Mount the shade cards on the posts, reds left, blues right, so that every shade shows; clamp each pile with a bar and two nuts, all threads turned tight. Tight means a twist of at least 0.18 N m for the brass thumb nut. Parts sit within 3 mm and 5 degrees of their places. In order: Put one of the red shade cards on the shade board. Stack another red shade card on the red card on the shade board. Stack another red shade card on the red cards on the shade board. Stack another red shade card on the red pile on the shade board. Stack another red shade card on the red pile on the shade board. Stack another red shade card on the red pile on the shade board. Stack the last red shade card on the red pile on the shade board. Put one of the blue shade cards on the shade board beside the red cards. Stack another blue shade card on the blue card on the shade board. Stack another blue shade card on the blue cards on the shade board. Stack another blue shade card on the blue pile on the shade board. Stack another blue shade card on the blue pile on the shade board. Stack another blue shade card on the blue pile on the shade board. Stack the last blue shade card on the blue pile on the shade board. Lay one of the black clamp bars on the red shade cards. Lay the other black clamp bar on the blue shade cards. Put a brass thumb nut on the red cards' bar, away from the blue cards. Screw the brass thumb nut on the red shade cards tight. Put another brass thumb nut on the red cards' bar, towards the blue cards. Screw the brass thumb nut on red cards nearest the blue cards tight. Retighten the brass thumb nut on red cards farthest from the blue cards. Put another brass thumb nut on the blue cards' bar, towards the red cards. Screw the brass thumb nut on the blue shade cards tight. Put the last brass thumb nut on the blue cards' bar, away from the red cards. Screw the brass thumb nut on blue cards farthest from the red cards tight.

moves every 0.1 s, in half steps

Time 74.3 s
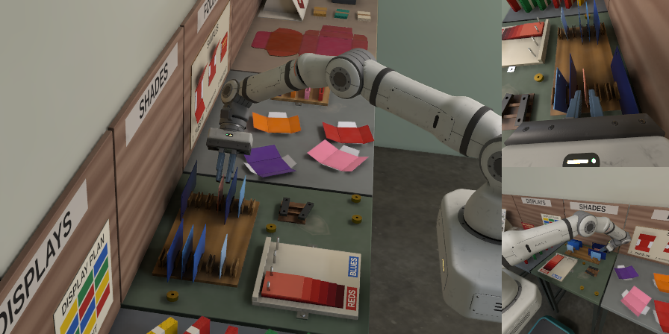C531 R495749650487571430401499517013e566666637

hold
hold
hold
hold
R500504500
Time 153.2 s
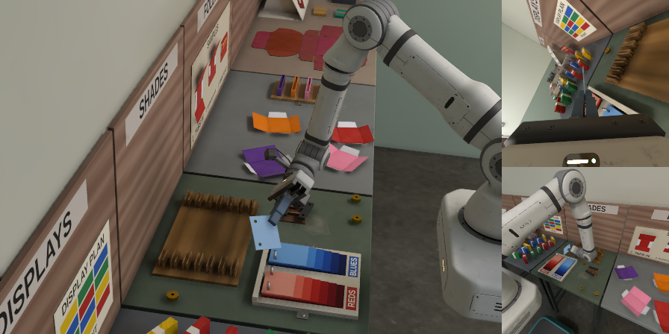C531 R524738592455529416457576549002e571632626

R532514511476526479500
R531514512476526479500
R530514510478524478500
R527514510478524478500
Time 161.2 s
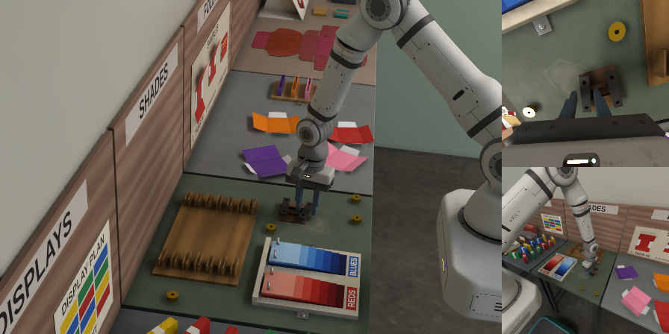C531 R549763642500600500408500538031e577618621

hold
R500500500500500500469
hold
hold
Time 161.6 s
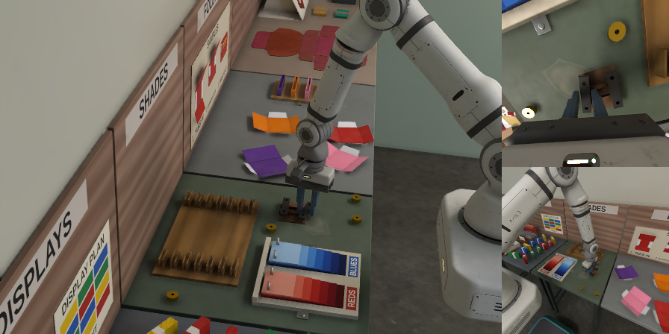C531 R549763642500600500408500538019e577618621

hold
hold
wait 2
R500492496
R497484488500498500500
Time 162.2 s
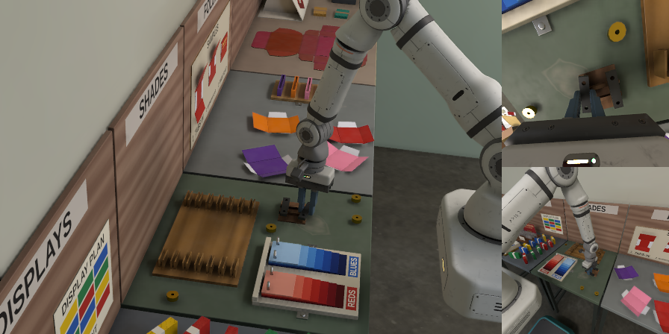C531 R549763642500600500408500538017e577618620

R488472465500494500500
R479464442500492500500
R473462420500492500500
R469468406500492500500
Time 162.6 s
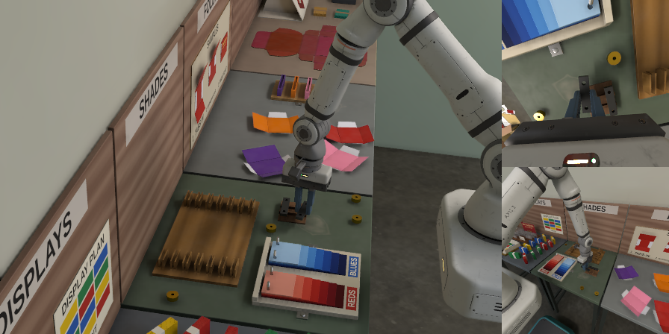C531 R545756630500600500406500534017e577612611

R466474401500492500500
R465476400500494500500
R467478399498494501500
R467480399498494501500
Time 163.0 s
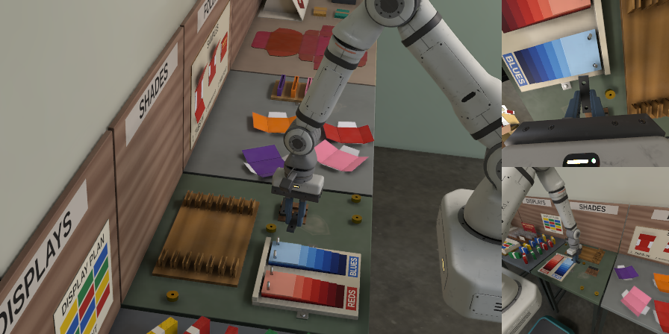C531 R538751609500600500404500529017e574608596

R465484400500492500500
R465486400500492500500
R467490399497492499500
R467496399497492499500
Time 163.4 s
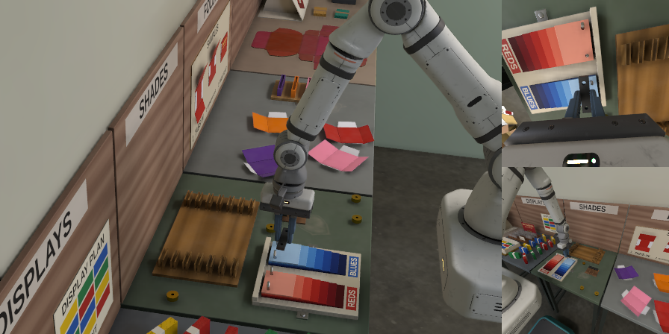C531 R530748587500600500403500523017e572606582

R468508405500492500500
R469518414500490500500
R477520439498492501500
R487518463498494501500
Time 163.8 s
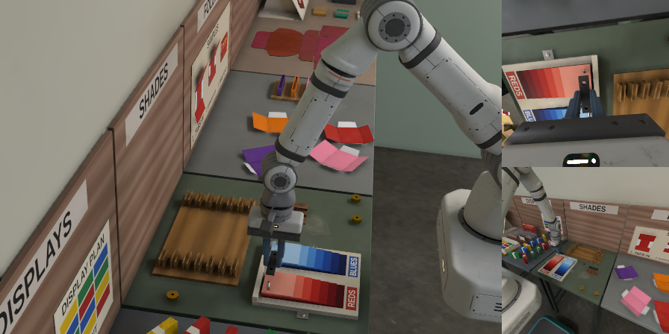C531 R524751570501600500401501517017e568610571

R495510484
hold
hold
hold
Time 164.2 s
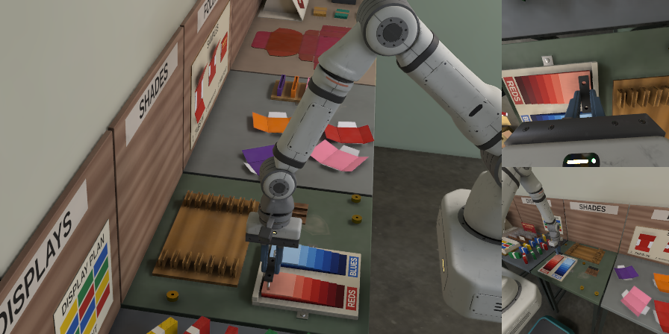C531 R524752567500600500401500516017e567611569

hold
R499504498
R501510497
R501512497
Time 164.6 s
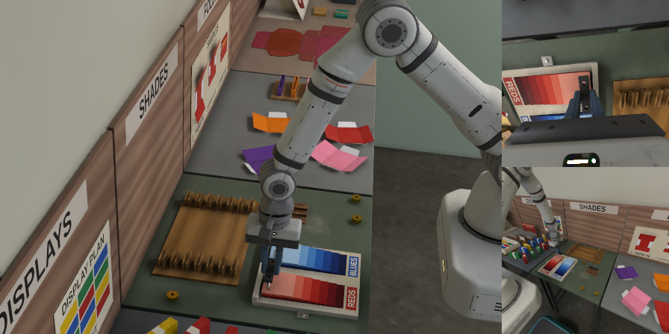C531 R524753567500600500401500516017e567612569

R500512500
R500514500
R500516500
hold
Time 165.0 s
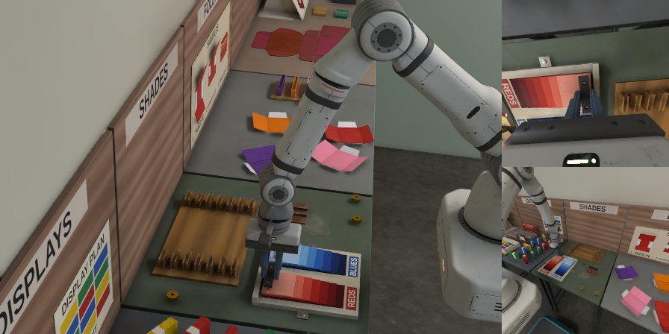C531 R524756567500600500401500516017e565614569

R500502500
hold
hold
R500500500
R500502500500498500500
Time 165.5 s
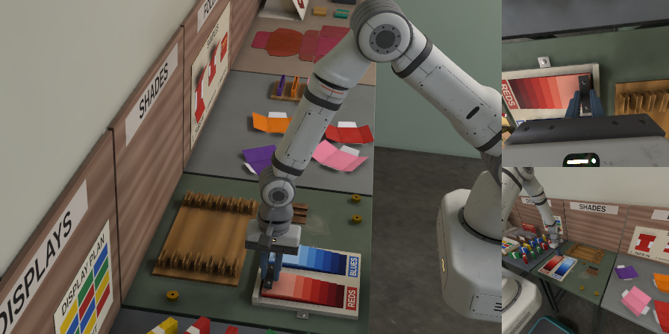C531 R524757567500600500401500516017e564614569

R500506500
R500510500
R500512500
R500512500
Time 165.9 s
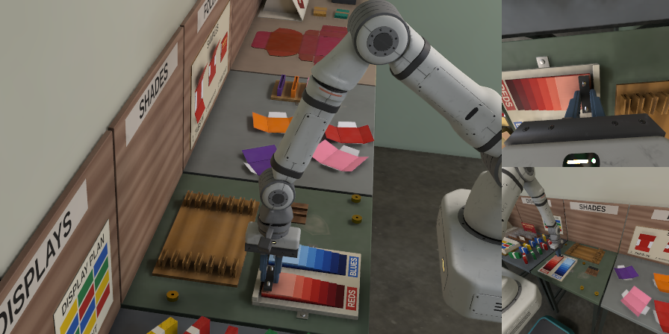C531 R524759567500600500401500515017e563616569

hold
hold
hold
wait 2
R500500500500500500511
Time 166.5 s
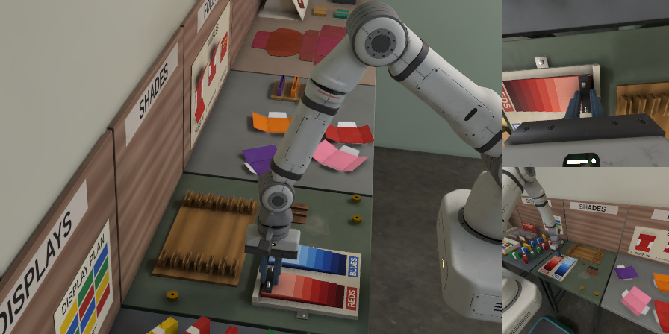C531 R524759567500600500401500515017e563616569

hold
hold
hold
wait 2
R501492502
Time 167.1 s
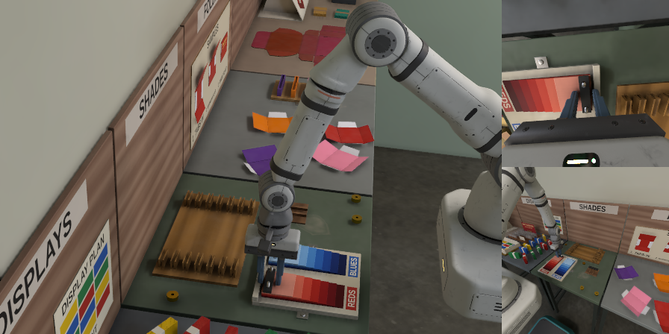C531 R524760567500600500401500515028e563617569

R503480505
R503466521500500500503
R509456546
R510458571
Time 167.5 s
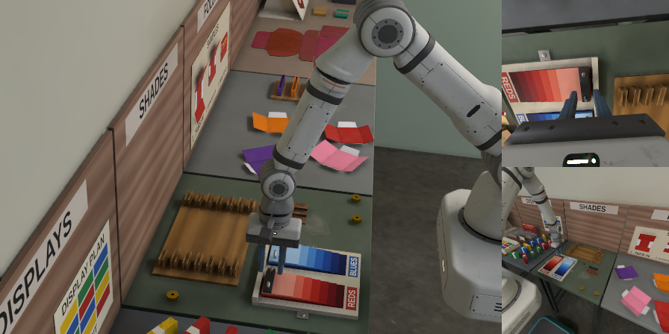C531 R524754570500600500401500515030e567612572

R515470591
R517484602
R517492606
R516500607
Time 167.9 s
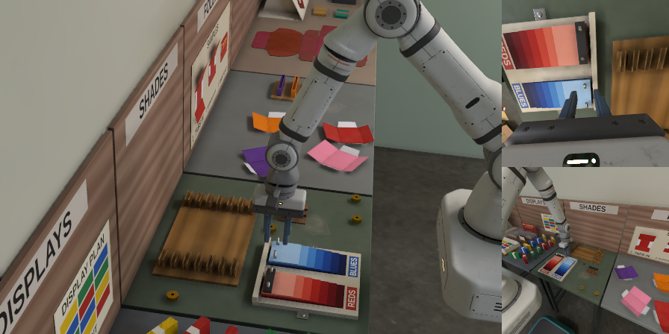C531 R528749593500600500401500515031e571608585

R516504607
R517508606
R517510606
R516514607
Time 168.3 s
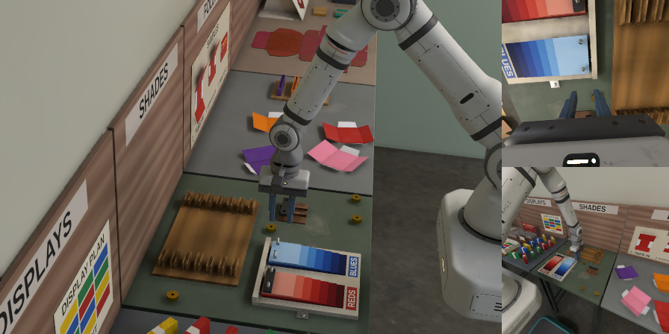C531 R531750615500600500401500515031e573610599

R517516606
R515520603
R514524597
R512526579
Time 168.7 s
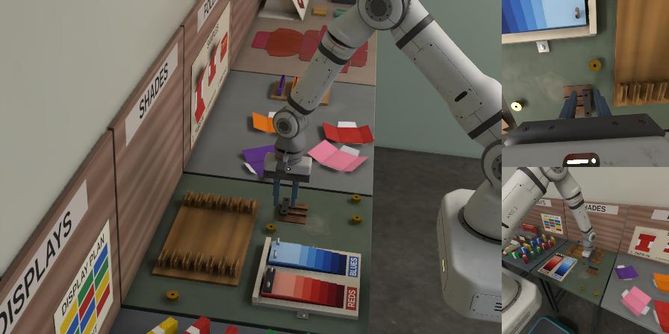C531 R534755637500600500401500515031e575616613

R510520555
R504512530
hold
R501500502500502500500
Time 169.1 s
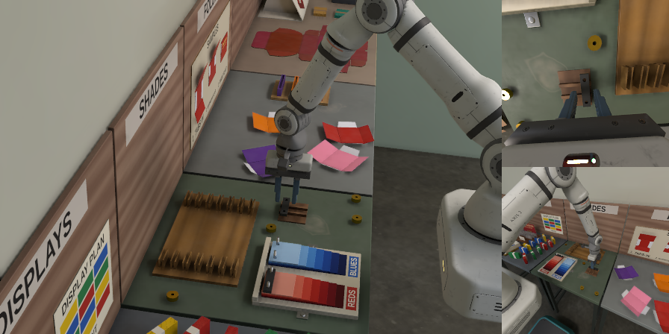C531 R536758645500600500401500515031e575619618

hold
hold
R500512500
R499524503
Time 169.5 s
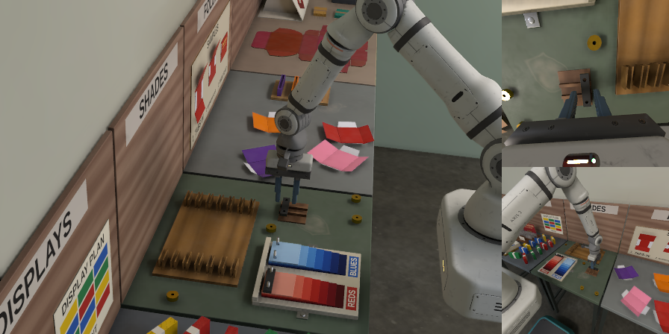C531 R536758645500600500401500516031e575620619

R499526503
R501522502
R500512500
hold
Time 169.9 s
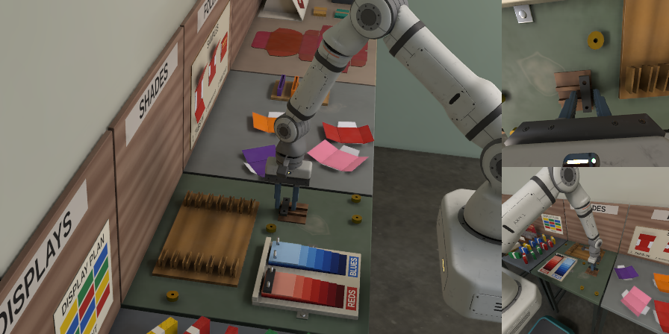C531 R536763646500600500401500516031e573623620

hold
R500500500500498500469
hold
hold
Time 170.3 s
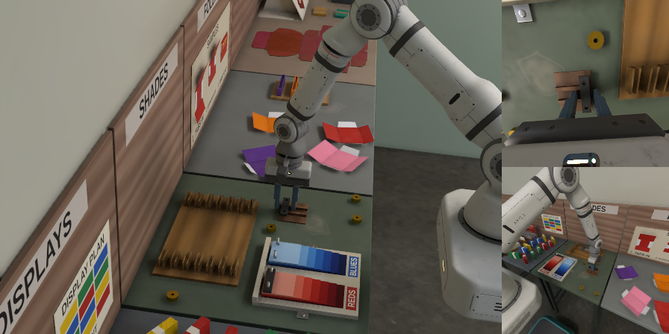C531 R536763646500600500401500515029e573623620

hold
hold
hold
R510498497500502500500
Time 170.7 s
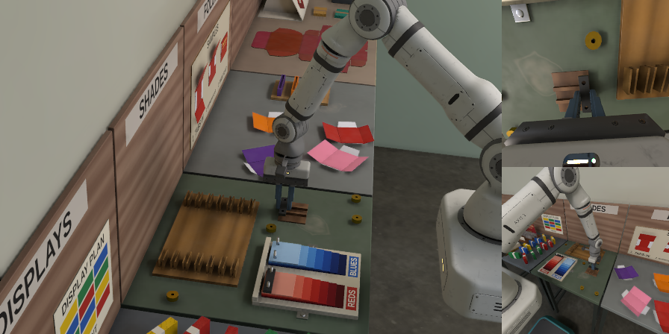C531 R535763646500600500401500515017e573623620

R502492496
R498482489
R495468468
R493458446
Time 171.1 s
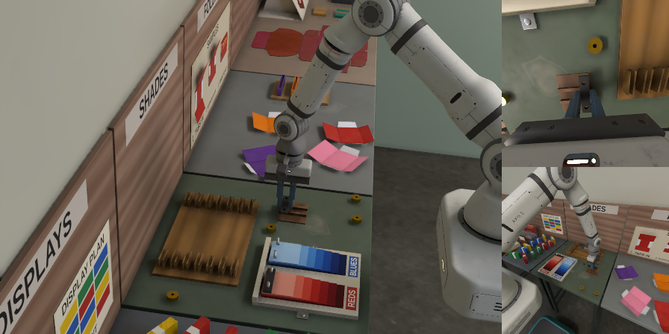C531 R535760643500600500401500516017e574620617

R489458423
R488462409
R486466403
R485470402
